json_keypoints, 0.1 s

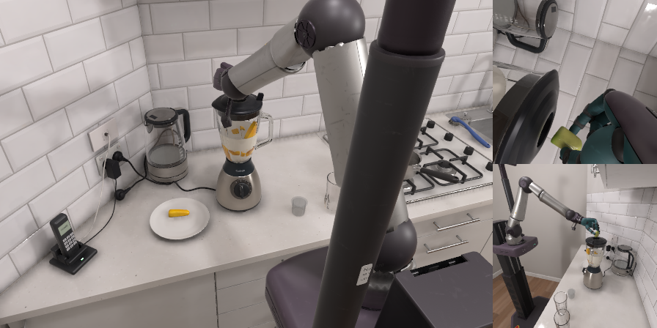R 702 59 1352, 59 -69 -43, 76 65 0, 9, tips 16 30 125, 16 63 125, 7 44 66, -10 42 59, -22 41 54. Camera -279 350 1805, 77 -25 -59, -30 -95 1
{"arm": {"points": [632.0, 141.6, 1403.5, 691.4, 49.7, 1352.1, 713.2, 68.3, 1352.1], "thumb": [15.6, 29.9, 124.8], "index": [15.7, 62.7, 125.0], "middle": [6.8, 44.5, 66.2], "ring": [-9.8, 41.7, 58.9], "little": [-21.7, 41.0, 53.8]}}

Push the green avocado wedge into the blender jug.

{"arm": {"points": [626.5, 147.6, 1373.6, 693.6, 56.3, 1332.7, 708.6, 69.5, 1332.6], "thumb": [16.2, 35.3, 123.6], "index": [16.2, 56.8, 124.0], "middle": [6.7, 44.7, 65.5], "ring": [-10.0, 42.0, 58.4], "little": [-21.3, 41.0, 54.0]}}
